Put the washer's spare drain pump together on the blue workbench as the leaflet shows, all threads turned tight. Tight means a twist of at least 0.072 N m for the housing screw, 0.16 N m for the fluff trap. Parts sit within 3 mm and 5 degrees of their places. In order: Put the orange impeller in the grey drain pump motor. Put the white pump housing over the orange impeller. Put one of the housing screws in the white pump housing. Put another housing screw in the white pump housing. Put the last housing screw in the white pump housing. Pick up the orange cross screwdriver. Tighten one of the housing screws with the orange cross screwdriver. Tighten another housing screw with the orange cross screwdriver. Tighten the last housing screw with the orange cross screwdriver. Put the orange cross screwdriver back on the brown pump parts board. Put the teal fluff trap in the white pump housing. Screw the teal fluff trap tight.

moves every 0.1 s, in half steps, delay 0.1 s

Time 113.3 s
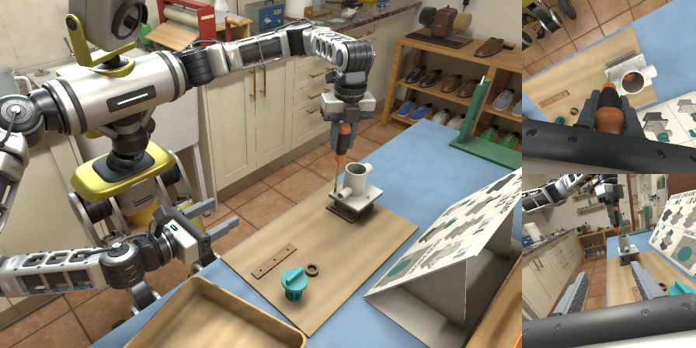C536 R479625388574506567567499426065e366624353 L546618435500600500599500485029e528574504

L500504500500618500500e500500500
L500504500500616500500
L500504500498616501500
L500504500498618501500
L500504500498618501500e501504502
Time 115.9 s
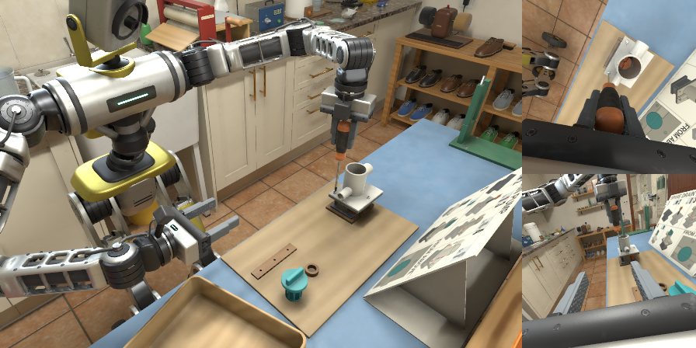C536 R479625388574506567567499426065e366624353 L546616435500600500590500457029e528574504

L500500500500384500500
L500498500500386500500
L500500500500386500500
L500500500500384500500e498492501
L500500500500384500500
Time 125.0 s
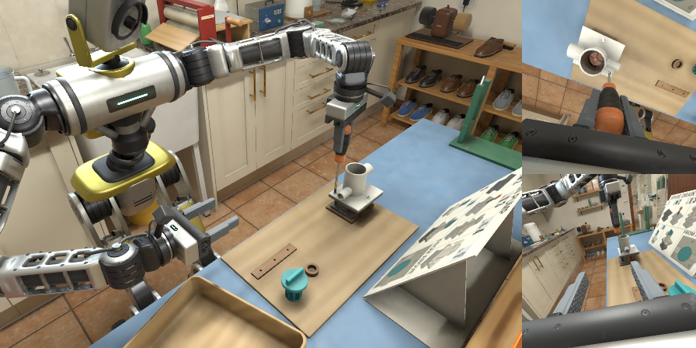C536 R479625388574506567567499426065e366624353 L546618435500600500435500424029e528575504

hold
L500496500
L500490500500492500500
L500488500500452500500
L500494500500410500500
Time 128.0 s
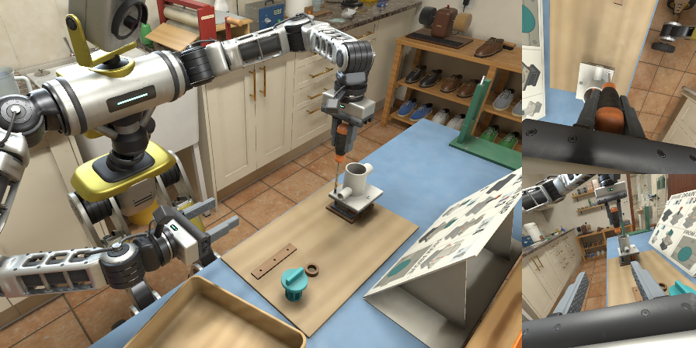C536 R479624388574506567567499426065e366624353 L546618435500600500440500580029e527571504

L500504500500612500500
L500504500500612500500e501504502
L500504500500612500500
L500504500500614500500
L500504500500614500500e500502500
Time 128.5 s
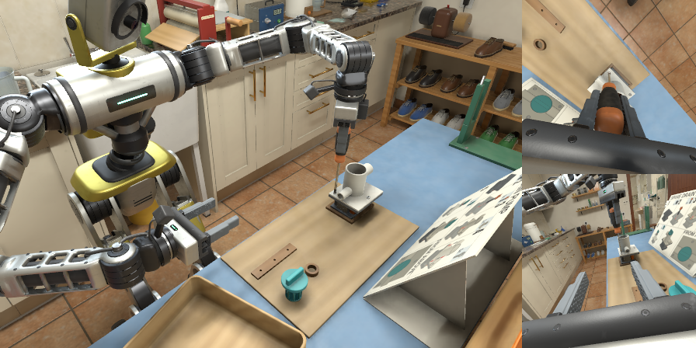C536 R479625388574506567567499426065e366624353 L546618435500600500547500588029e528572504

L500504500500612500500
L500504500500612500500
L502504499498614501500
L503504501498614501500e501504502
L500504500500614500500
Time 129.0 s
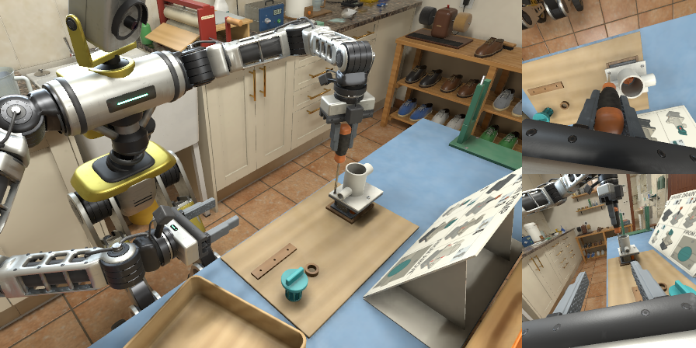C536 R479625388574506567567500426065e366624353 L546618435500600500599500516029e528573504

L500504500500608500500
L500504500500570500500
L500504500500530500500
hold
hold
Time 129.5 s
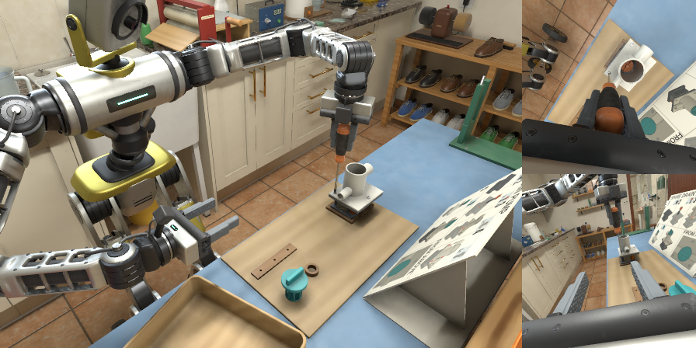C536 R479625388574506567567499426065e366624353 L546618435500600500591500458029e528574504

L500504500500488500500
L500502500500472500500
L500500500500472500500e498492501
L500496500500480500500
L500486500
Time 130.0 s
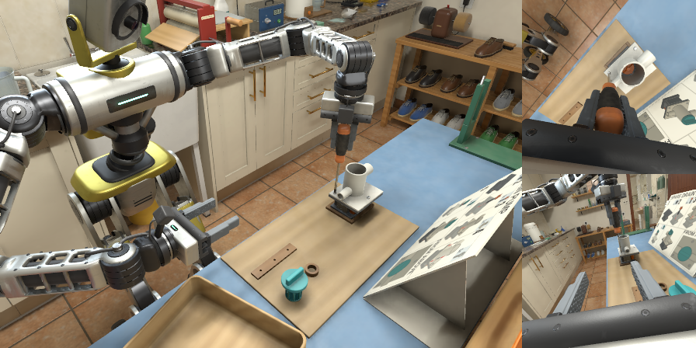C536 R479625388574506567567500426065e366624353 L546618435500600500597500475029e528573504

L500476500500496500500
L501462497500490500500
L504452494500480500500
L508454488500458500500
L512468484500436500500
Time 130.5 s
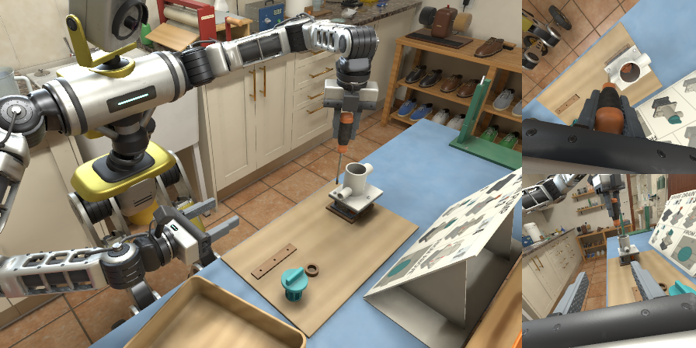C536 R479625388574506567567500426065e366624353 L547609434500600500599500487029e528571502

L514484478499418498500e498484477
L518498477499406498500e499488474
L520504476500402500500e499490472
L522506479500400500500e499494474
L523502483499398498500e500496476
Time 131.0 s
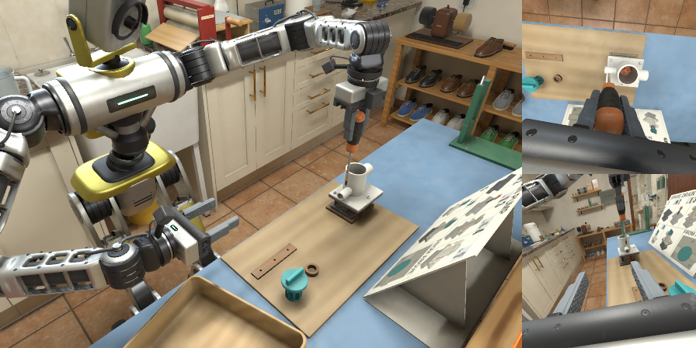C536 R479625388574506567567500426065e366624353 L552607428500600500571500570029e527567494

L527504488500398500500e498494477
L529504491500400500500e497494479
L528502494499400498500e498496486
L529502500499400498500e500498489
L529504507500400500500e499498492
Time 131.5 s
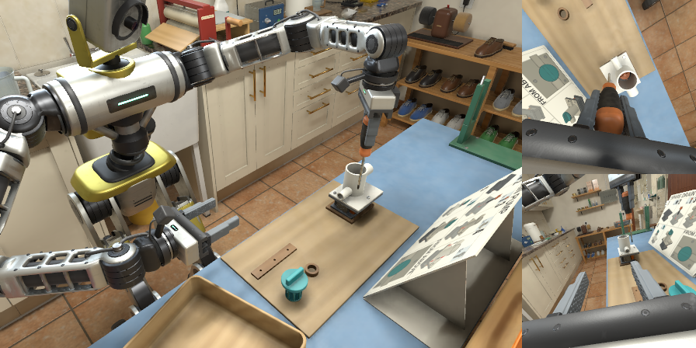C536 R479624388574506567567499426065e366624353 L559608426500600500485500599029e527566489

L528504509500400500500e499500494
L527504512499402498500e500500500
L523506512499416498500
L517510510500434500500
L511510506500456500500
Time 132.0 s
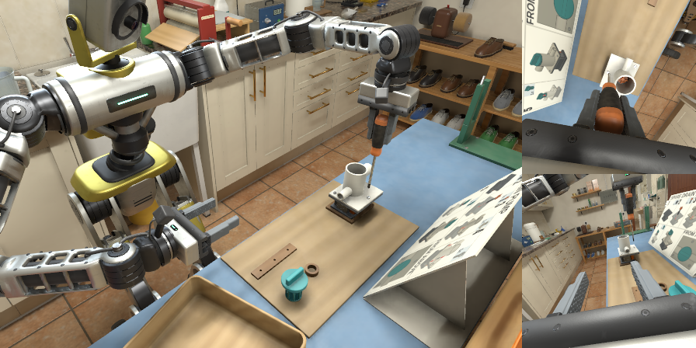C536 R479625388574506567567499426065e366624353 L566609429500600500421500561029e527566488

L506508504500478500500
L501504502500492500500
hold
L500500500
L500500500500500500500
hold
L500504500
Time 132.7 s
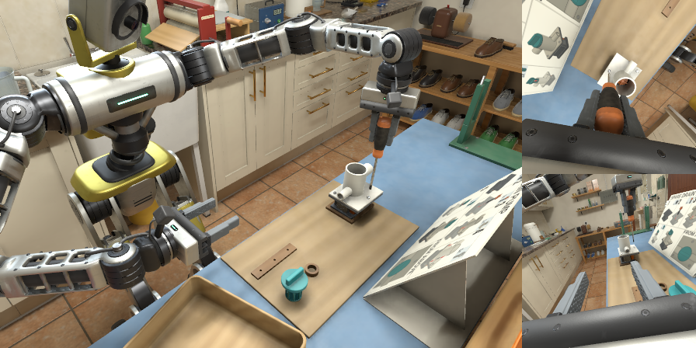C536 R479625388574506567567500426065e366624353 L567611429500600500412500548029e527567488

L500508500
L500516500
L500522500
L500526500
L500522500
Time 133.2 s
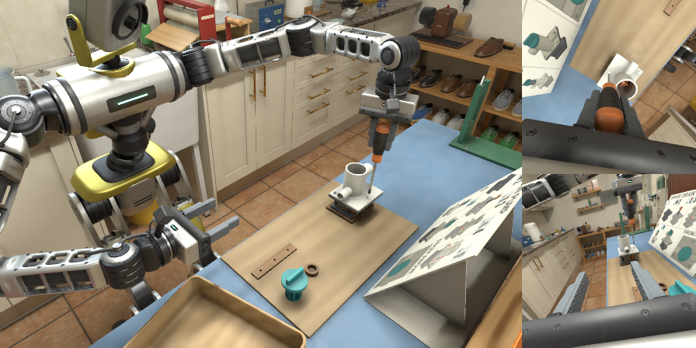C536 R479625388574506567567500426065e366624353 L567616429500600500412500548029e528569489

L500516500
L500508500500508500500e500498500
L500506500500548500500e500498500
L500506500500590500500
L500506500500612500500
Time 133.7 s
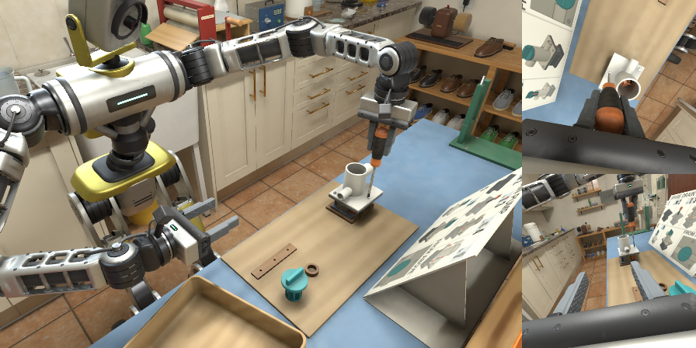C536 R479625388574506567567499426065e366624353 L567617429500600500426500567029e528569490

L500506500500616500500e501504502
L501506502501616502500
L502506499501616502500
L502506499500616500500
L500506500500618500500e501502502
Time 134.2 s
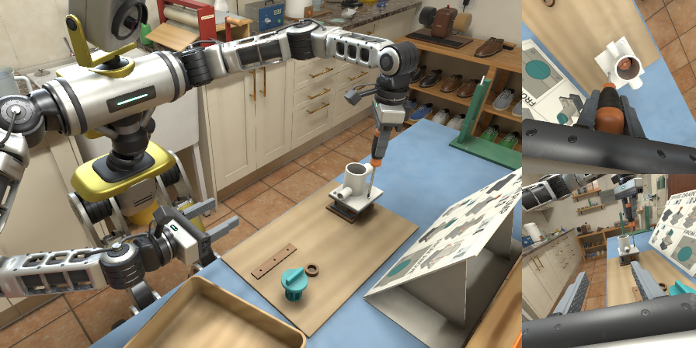C536 R479625388574506567567500426065e366624353 L567617429500600500522500597029e528571489

L500506500500618500500
L500506500500616500500
L501506502500616500500
L503506501500618500500e499500503
L502506499500618500500
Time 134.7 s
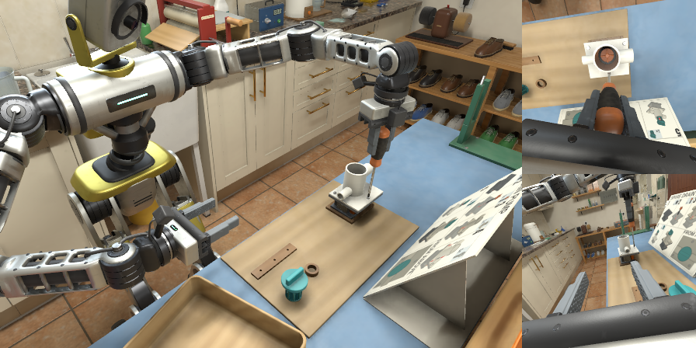C536 R479625388574506567567500426065e366624353 L567617429500600500599500516029e528572490

L502506499500616500500
L500506500500616500500
L500506500500616500500
L502506499500616500500e499500503
L503506501500616500500
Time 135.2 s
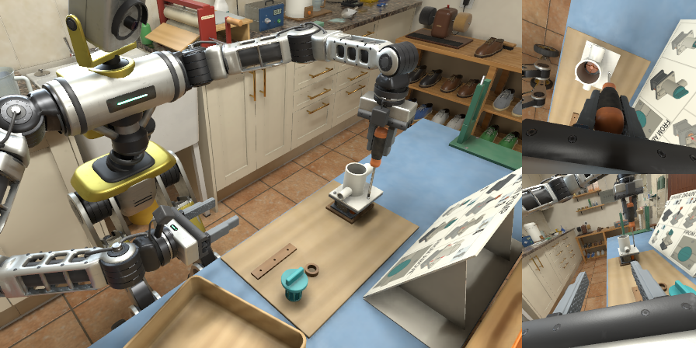C536 R479625388574506567567499426065e366624353 L567617429500600500570500428029e529573490

L502506499500618500500
L500506500500618500500
L500506500500616500500e501502502
L503506501498608501500
L503506501499570503500
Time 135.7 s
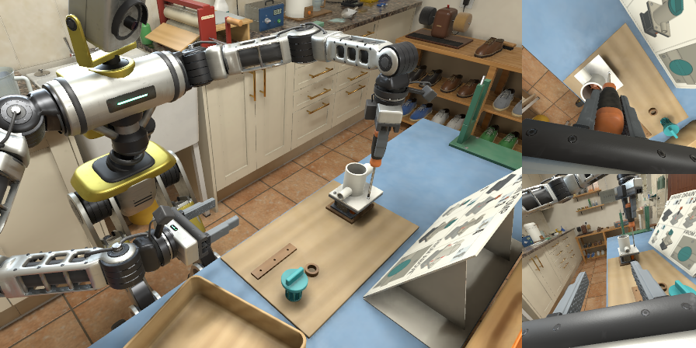C536 R479625388574506567567500426065e366624353 L567617429500600500463500407029e529574490

hold
L500506500500506500500
hold
L500504500
L500498500
L500490500500492500500
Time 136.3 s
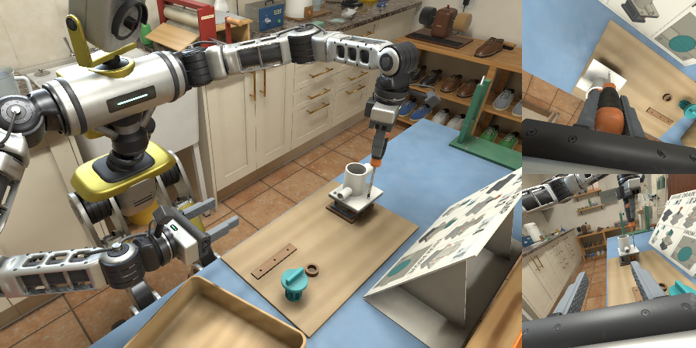C536 R479625388574506567567499426065e366624353 L567617429500600500452500412029e529574489

L500488500500452500500
L500494500500410500500e499492498
L500500500500390500500
L500500500500386500500
L500498500500384500500e498494501
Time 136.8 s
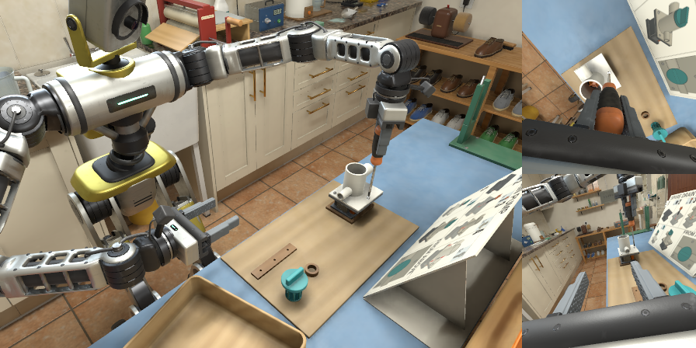C536 R479625388574506567567500426065e366624353 L567616429500600500505500400029e529573489

L500500500500384500500
L499498498500386500500
L500500500500386500500
L500500500500384500500e498492501
L498500501501384502500
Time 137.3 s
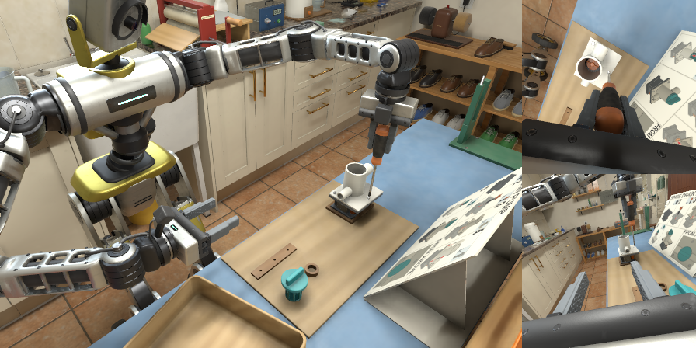C536 R479625388574506567567500426065e366624353 L567616429500600500594499466029e528572490

L498498501500386500500
L500500500500386500500
L500500500500384500500e499494498
L500500500500384500500
L500498500500384500500
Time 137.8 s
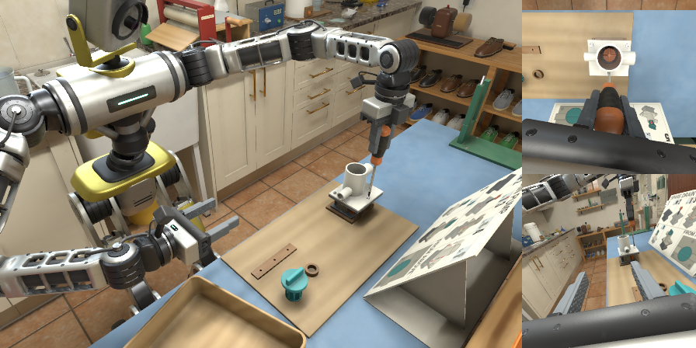C536 R479625388574506567567500426065e366624353 L567616429500600500575500567029e528571490

L500500500500384500500e497492499
L500500500500386500500
L499498498500386500500
L500498500500384500500
L500500500500384500500e498492501
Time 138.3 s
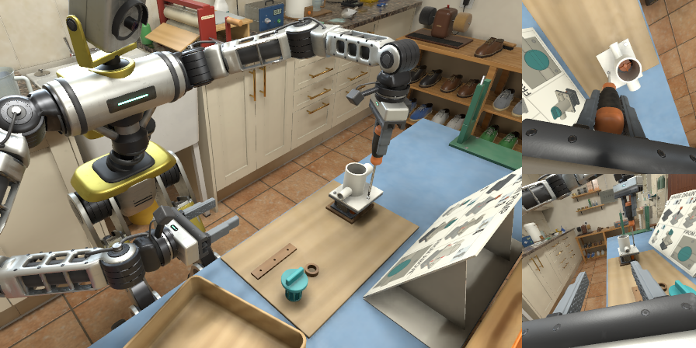C536 R479625388574506567567500426065e366624353 L567616429500600500478500597029e528570489

L500500500500384500500
L500500500499392498500
L500508500500432500500
L500514500500484500500
L500512500500544500500e500500500
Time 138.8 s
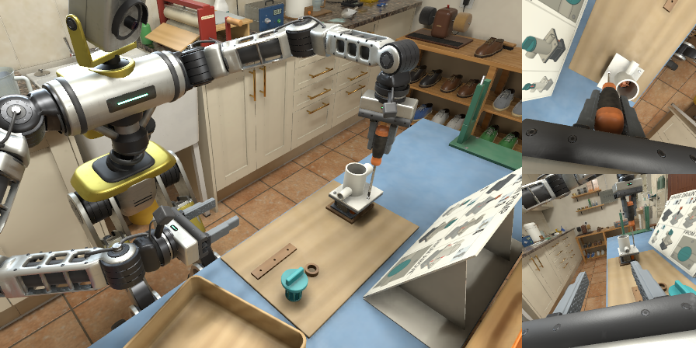C536 R479625388574506567567500426065e366624353 L567617429500600500413500550029e528569489

L500504500500590500500e499500503
L500506500500612500500
L500506500500616500500
L501506502500618500500e503506501
L503506501501618502500
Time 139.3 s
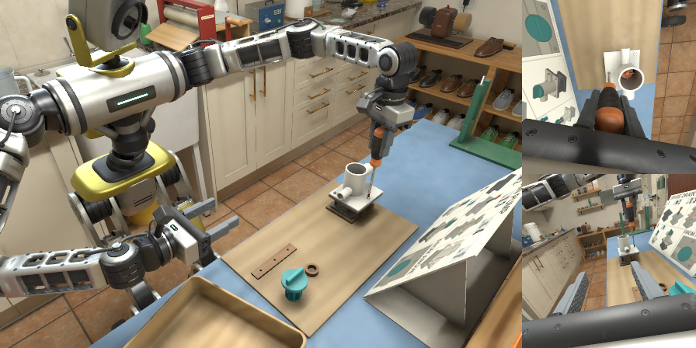C536 R479625388574506567567499426065e366624353 L567617429501600500480500598029e528570490

L503506501501616502500
L500506500500616500500e501504502
L500506500500618500500
L501506502500618500500
L501506502500618500500e503504501
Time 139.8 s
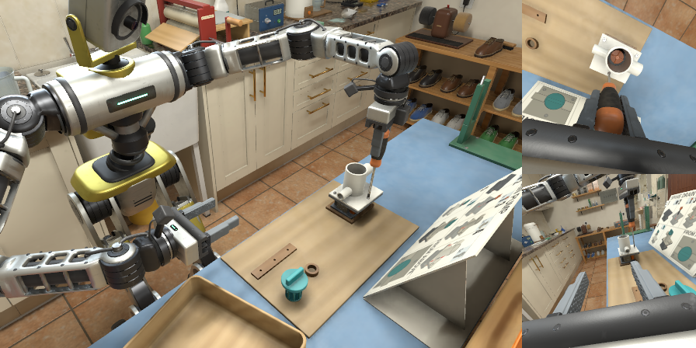C536 R479625388574506567567499426065e366624353 L567618429500600500569500572029e528571490

L501506502500618500500
L502506499500616500500
L502506499500616500500
L503506501500618500500e502504499
L501506502500618500500
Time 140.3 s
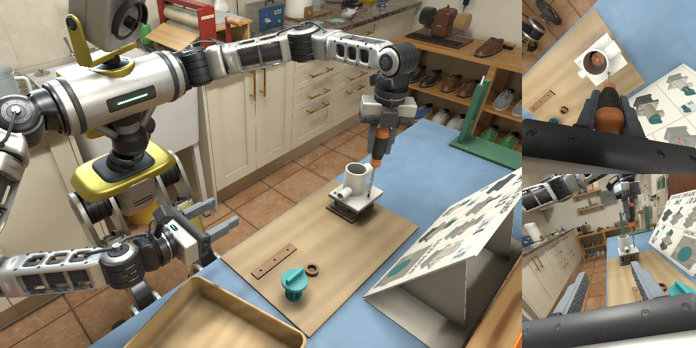C536 R479625388574506567567499426065e366624353 L567618429500600500593500464029e529573490

L500506500500616500500
L502506499500616500500e500502500
L503506501500618500500
L503506501500618500500
L501506502500618500500e503504501
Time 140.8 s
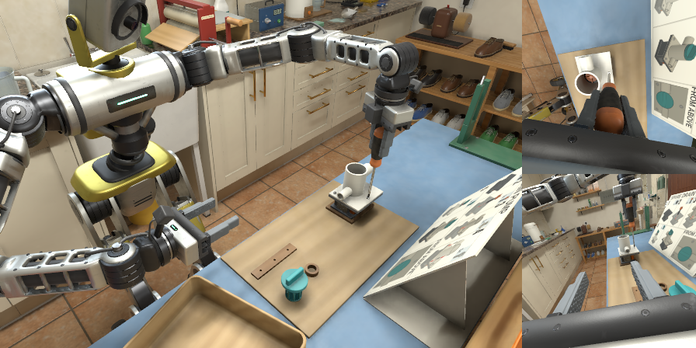C536 R479625388574506567567500426065e366624353 L567618429500600500523500403029e529573489

L500506500500610500500
L500506500500570500500
hold
hold
hold
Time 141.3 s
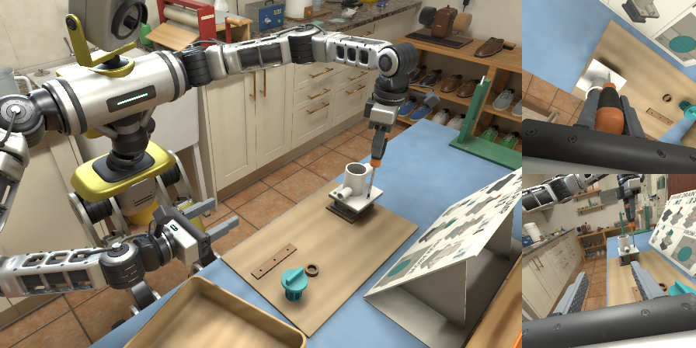C536 R479625388574506567567499426065e366624353 L567618429500600500452500412029e529574490

L503498501
L503490501498494501500
L500488500500454500500
L500494500500410500500e497490499
L500500500500390500500
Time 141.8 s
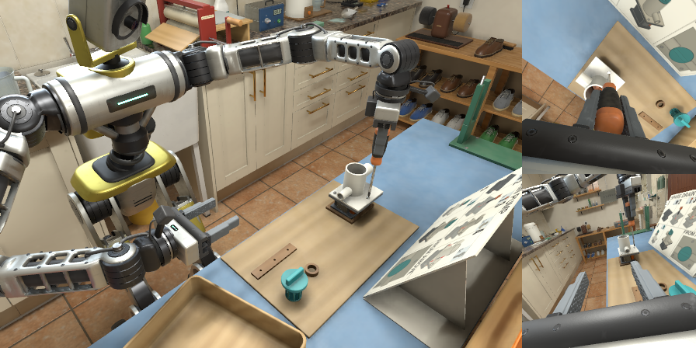C536 R479625388574506567567500426065e366624353 L567616429500600500474500403029e529574489

L500500500500386500500
L498498501500384500500
L500498500500384500500e498492501
L500500500500386500500
L500500500500386500500
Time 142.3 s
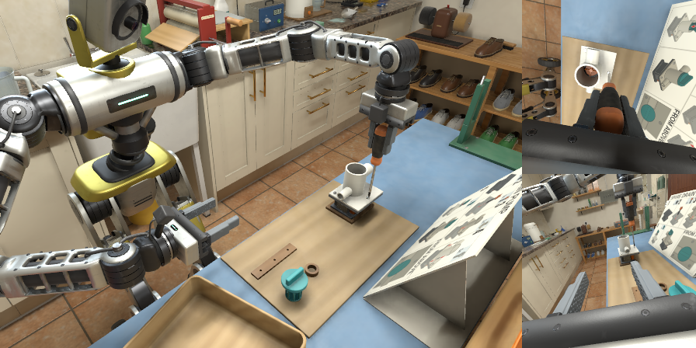C536 R479624388574506567567500426065e366624353 L567616429500600500572500430029e528572490

L500500500500384500500e500496500
L500500500500384500500
L500498500500384500500
L500500500500384500500e497492499
L500500500500386500500
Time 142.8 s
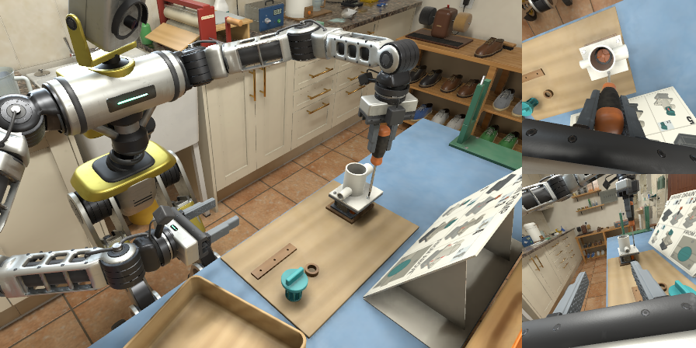C536 R479625388574506567567500426065e366624353 L567616429500600500592500540029e528571490

L499498498500386500500
L500500500500384500500
L500500500500384500500e498494501
L498500501500384500500
L500498500500386500500
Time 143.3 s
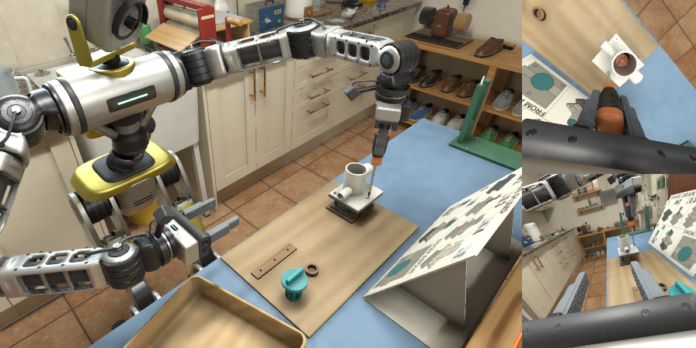C536 R479625388574506567567499426065e366624353 L567616429500600500509500600029e528570489

L500500500500386500500e497492499
L500500500500384500500
L500498500499384498500
L500500500499392498500
L500508500500432500500
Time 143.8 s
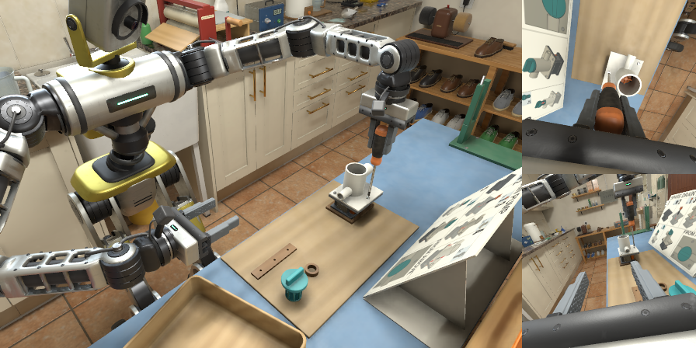C536 R479625388574506567567500426065e366624353 L567616429500600500418500558029e528569489

L500514500500484500500
L500512500500544500500e501502502
L500506500500590500500e500498500
L500506500500612500500
L500506500500616500500
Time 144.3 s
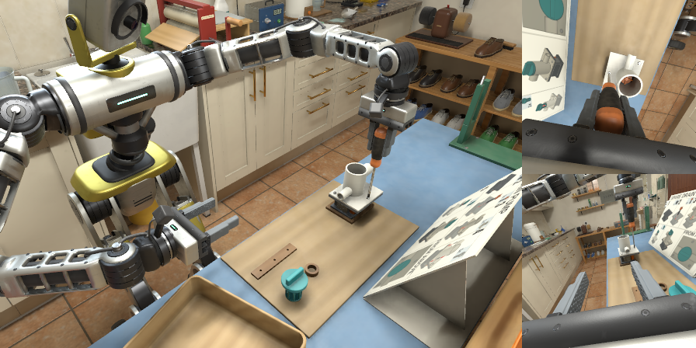C536 R479625388574506567567499426065e366624353 L567618429500600500441500581029e528569490

L501506502500616500500
L503506501501618502500e500504500
L503506501501618502500
L500506500500616500500
L500506500500616500500
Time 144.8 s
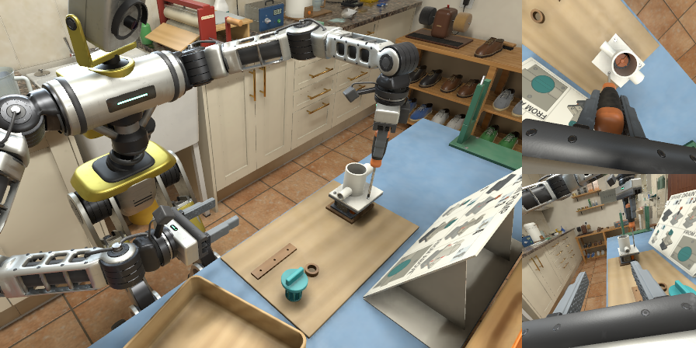C536 R479625388574506567567499426065e366624353 L567618429500600500552500585029e528571490

L500506500500618500500e502504499
L501506502500618500500
L501506502500618500500
L503506501500618500500e502504499
L502506499500616500500
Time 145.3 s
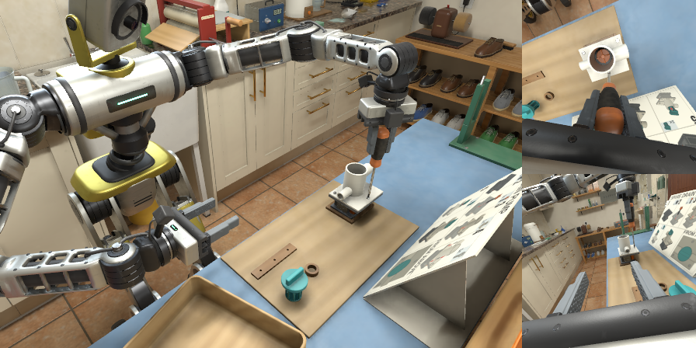C536 R479625388574506567567500426065e366624353 L567618429500600500600500506029e529572490

L502506499500616500500
L502506499500618500500e500502500
L500506500500618500500
L500506500500618500500
L502506499500618500500
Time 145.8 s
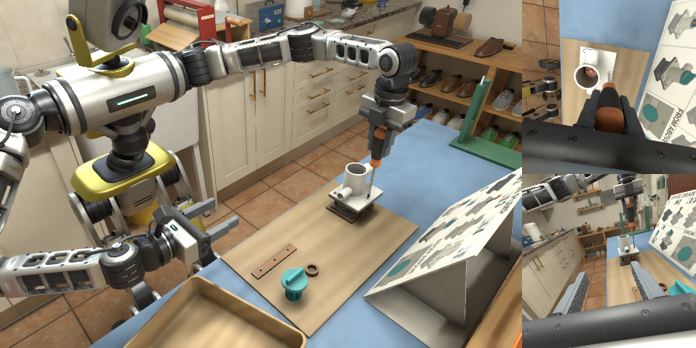C536 R479625388574506567567500426065e366624353 L567618429500600500543500410029e529573489

L503506501498616501500e503504501
L501506502498616501500
L500506500500610500500
L500506500500570500500
L502504499500526500500
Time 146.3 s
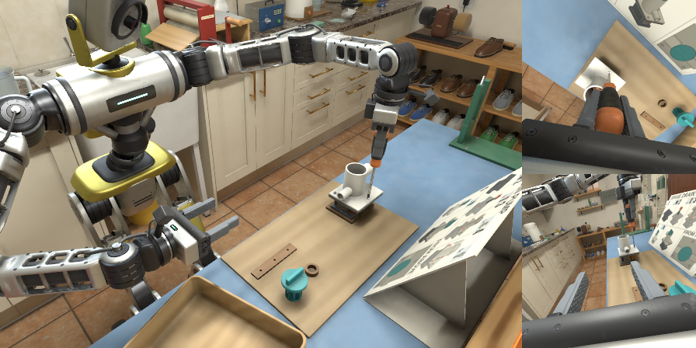C536 R479625388574506567567499426065e366624353 L567618429500600500454500411029e529574490

hold
L500504500500502500500
hold
hold
L503496501e499494498
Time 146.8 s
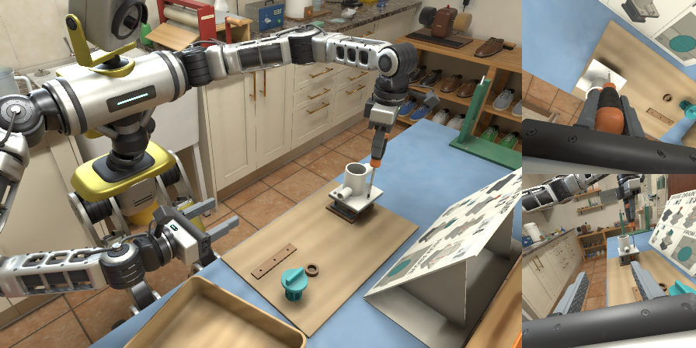C536 R479625388574506567567500426065e366624353 L567618429500600500452500412029e529574490

L503490501501492502500e497488497
L500490500500452500500e497490499
L499494498499410498500e498492501
L500498500500390500500
L500498500500386500500
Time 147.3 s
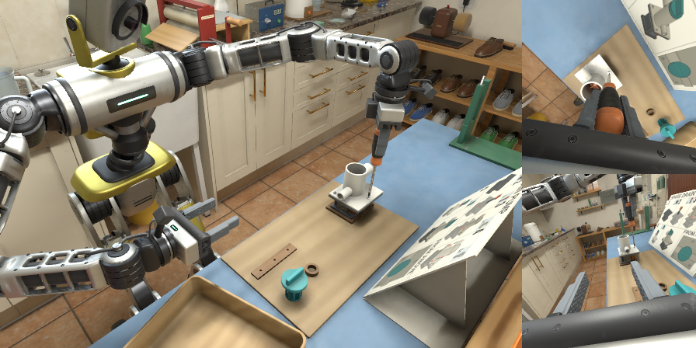C536 R479625388574506567567500426065e366624353 L567616429500600500505500400029e528572489

L498500501500386500500
L500500500500386500500e498492501
L500500500500384500500
L500498500500384500500
L500500500500384500500
